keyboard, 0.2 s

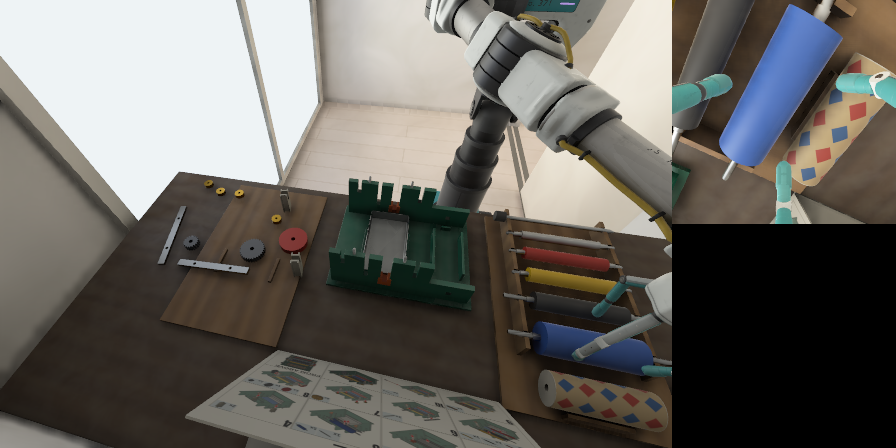R 439 546 169, 0 100 0, -23 0 -97, 102, tips 0 -57 199, 50 29 199, -50 29 199. Base. Camera 644, -3 77 63, 100 4 0

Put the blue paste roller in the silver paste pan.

> f13 w1
